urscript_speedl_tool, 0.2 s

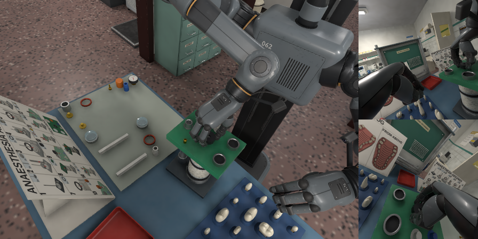R 119 496 347, 0 100 0, -90 0 -44, 25, tips 20 26 123, 25 67 124, 6 70 125, -14 43 56. L 261 488 199, -55 82 15, 77 44 46, 0, tips 16 -38 123, 24 -49 124, 6 -50 124, -13 -51 121. Base. Camera 723, 6 77 63, 100 -7 0

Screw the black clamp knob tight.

speedl(in_tool([0.000, 0.000, 0.000, 0.00, 0.00, 0.00]), a=5) # right
rq_move(223) # right
set_thumb([-0.016, -0.106, 0.032]) # right
set_index([0.004, 0.059, 0.017]) # right
set_middle([0.000, 0.067, 0.026]) # right
set_ring([0.000, 0.000, 0.000]) # right
speedl(in_tool([0.000, 0.000, 0.000, 0.00, 0.00, 0.00]), a=5) # left
rq_move(255) # left
set_thumb([0.000, 0.000, 0.000]) # left
set_index([0.000, 0.000, 0.000]) # left
set_middle([0.000, 0.000, 0.000]) # left
set_ring([0.000, 0.000, 0.000]) # left
set_base([0.000, 0.000, 0.00])
